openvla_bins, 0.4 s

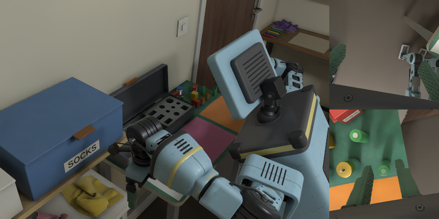R 271 -116 1743, -29 66 69, 60 -44 67, 34. L -60 226 935, -6 81 59, 44 -51 74, 110. Base. Camera 966, 6 -81 -59

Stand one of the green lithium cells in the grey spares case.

127 132 132 128 128 128 79 128 128 128 128 128 128 255 128 128 128
